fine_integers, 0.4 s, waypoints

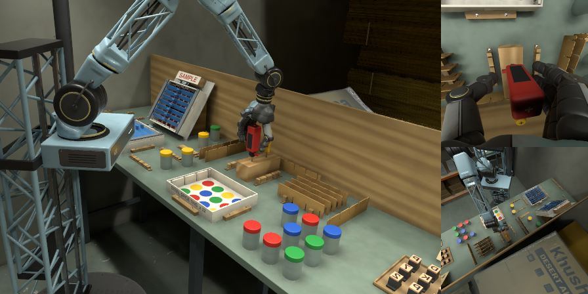R 651 242 161, -8 15 -99, -57 81 16, 69, tips 0 -46 176, 30 44 179, 0 46 178, -30 43 178. Base. Camera 480 -1136 672, 2 93 -37, 100 0 6
65079,24228,16072,9349,-29565,-2538,6922,0,-4625,17588,3034,4356,17851,0,4627,17826,-3034,4289,17784,0,0,0

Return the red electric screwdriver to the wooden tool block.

65094,24201,18586,9349,-29565,-2539,6617,0,-4635,17569,3034,4343,17859,0,4365,17828,-3034,4251,17805,1,2,-3
